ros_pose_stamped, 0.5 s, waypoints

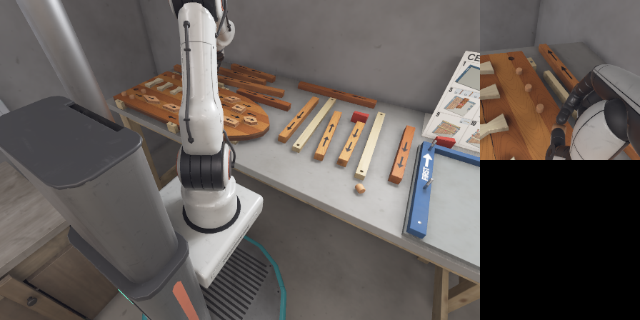R 539 436 930, -20 24 -95, 77 64 0, 2, tips 25 48 155, 26 78 158, 9 64 90, -14 60 79, -31 60 72. Base. Camera -234 -299 1409, 60 41 -69, 55 -83 -1
pose: {position: {x: 0.5388, y: 0.4357, z: 0.9304}, orientation: {x: -0.417, y: -0.895, z: -0.070, w: 0.144}}
gripper: {position: 0.0019}
thumb: {thumb_x: 0.0246, thumb_y: 0.0479, thumb_z: 0.1550}
index: {index_x: 0.0258, index_y: 0.0783, index_z: 0.1579}
middle: {middle_x: 0.0094, middle_y: 0.0638, middle_z: 0.0896}
ring: {ring_x: -0.0141, ring_y: 0.0602, ring_z: 0.0793}
little: {little_x: -0.0312, little_y: 0.0595, little_z: 0.0719}
base: {forward: 0.0000, left: 0.0000, turn_left: 0.000}

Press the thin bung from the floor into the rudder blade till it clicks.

pose: {position: {x: 0.5384, y: 0.4370, z: 0.9171}, orientation: {x: -0.402, y: -0.865, z: -0.130, w: 0.271}}
gripper: {position: 0.0000}
thumb: {thumb_x: 0.0254, thumb_y: 0.0557, thumb_z: 0.1517}
index: {index_x: 0.0272, index_y: 0.0705, index_z: 0.1539}
middle: {middle_x: 0.0094, middle_y: 0.0634, middle_z: 0.0898}
ring: {ring_x: -0.0141, ring_y: 0.0598, ring_z: 0.0793}
little: {little_x: -0.0306, little_y: 0.0593, little_z: 0.0723}
